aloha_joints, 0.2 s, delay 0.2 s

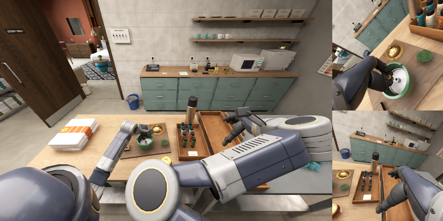R joints -67 93 70 119 -54 -88 -39, 483 -87 1281, 18 37 -91, 98 -6 17, 96, tips 15 -12 123, 21 106 124, 4 106 125, -13 107 122, -28 104 102. L joints 63 33 -59 91 22 -70 10, 534 348 996, 0 1 -100, -99 -16 -1, 5, tips 14 -34 124, 25 -55 126, 6 -53 125, -10 -43 56, -22 -42 51. Torso joints 737. Base. Camera 115 32 1613, 75 28 -61, 35 -94 0
[1.102, 0.573, -1.035, 1.587, 0.388, -1.223, 0.179, 0.06, 0.014, -0.034, 0.124, 0.025, -0.055, 0.126, 0.006, -0.053, 0.125, -0.010, -0.043, 0.056, -0.022, -0.042, 0.051, -1.173, 1.622, 1.215, 2.078, -0.950, -1.537, -0.676, 1.00, 0.015, -0.012, 0.123, 0.021, 0.106, 0.124, 0.004, 0.106, 0.125, -0.013, 0.107, 0.122, -0.028, 0.104, 0.102, 0.737, 0.000, 0.000, 0.000]

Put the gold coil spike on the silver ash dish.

[1.101, 0.541, -1.045, 1.555, 0.363, -1.175, 0.171, 0.00, 0.017, -0.046, 0.120, 0.022, -0.044, 0.122, 0.006, -0.050, 0.123, -0.010, -0.044, 0.055, -0.022, -0.042, 0.051, -1.173, 1.622, 1.215, 2.078, -0.950, -1.537, -0.676, 1.00, 0.015, -0.012, 0.123, 0.021, 0.106, 0.124, 0.004, 0.106, 0.125, -0.013, 0.107, 0.122, -0.028, 0.104, 0.102, 0.737, 0.000, 0.000, 0.000]
